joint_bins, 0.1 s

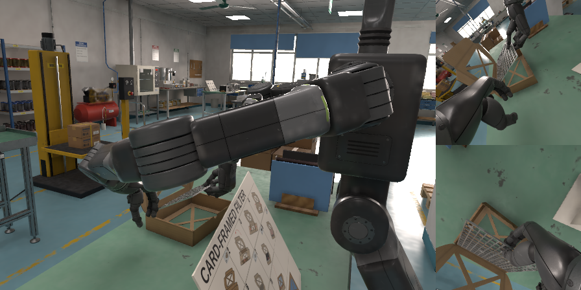R joints 81 17 -107 112 54 -82 -71, 409 -34 143, 84 -9 -53, -53 5 -85, 0, tips 15 40 124, 24 52 125, 6 53 125, -10 43 56, -22 42 51. L joints 71 45 -90 73 126 -59 -76, 486 188 115, -6 -11 -99, -6 99 -11, 35, tips 15 -22 124, 24 -72 126, 6 -72 125, -10 -40 66, -21 -39 59. Torso joints 387. Base. Camera 8 803 502, 40 -89 -23, -91 -41 4

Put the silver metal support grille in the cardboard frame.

128 128 128 128 127 128 128 0 128 128 128 128 128 128 128 128 128 128 128 128 128 128 128 128 128 128 128 128 128 128 94 128 128 128 128 128 128 128 128 128 128 128 128 128 128 128 128 128 128 128
